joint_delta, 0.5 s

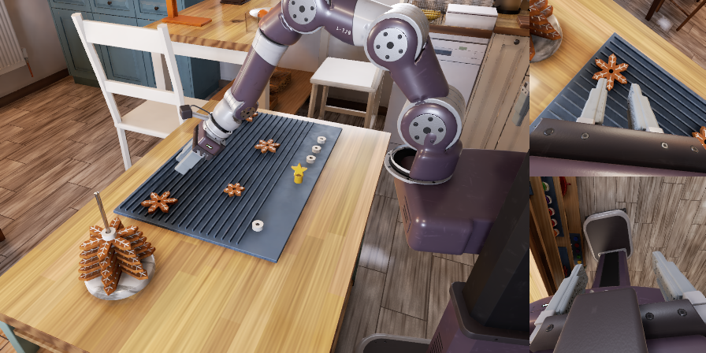R joints -21 -12 12 138 0 42 21, 256 -111 274, 0 0 -100, 0 -100 0, 94. L joints 71 34 30 89 -120 23 -32, 161 717 138, -13 66 -74, 97 24 4, 31. Torso joints 737. Base. Camera -619 405 693, 80 11 -59, 14 -99 1

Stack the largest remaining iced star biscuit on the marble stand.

R500500500500501500499500 L366511560436404520573497 B500500500
